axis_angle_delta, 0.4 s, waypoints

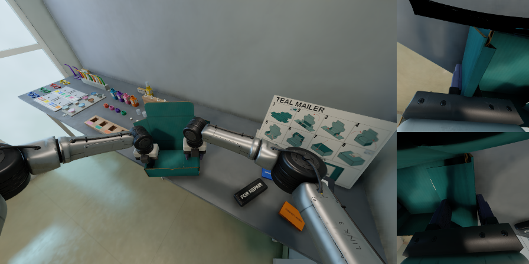R 585 20 824, 0 5 -100, 4 -100 -5, 53. L 577 227 787, 0 1 -100, 3 -100 -1, 8. Head 0 47. Camera 240 1 1353, 68 0 -73, 0 -100 0

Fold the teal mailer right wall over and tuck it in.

right position: 0.0 -1.0 -3.2; rotation: -1.00 -0.03 0.00 11.6; gripper: 4.4
left position: -0.1 -0.1 -0.3; rotation: 0.83 0.55 -0.08 0.7; gripper: 0.4
head: 0.2 0.0
